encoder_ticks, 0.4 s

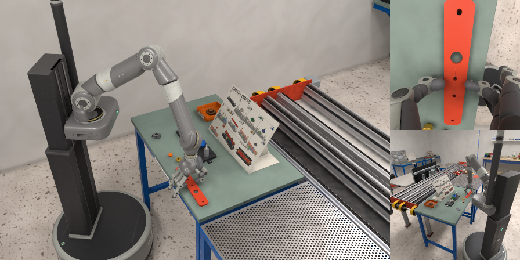R joints -3 51 -26 104 28 39 91, 569 -163 11, 0 0 -100, -85 -52 0, 39, tips 0 -32 159, 30 103 173, 0 30 160, -30 98 175. Torso joints 798. Base. Camera 704 -1501 1352, -7 80 -60, 100 9 0
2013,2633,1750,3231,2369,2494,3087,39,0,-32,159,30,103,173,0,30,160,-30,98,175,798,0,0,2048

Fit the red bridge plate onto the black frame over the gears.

1939,2563,1709,3271,2330,2536,3131,24,0,-22,154,30,96,175,0,15,154,-30,94,177,798,0,0,2048
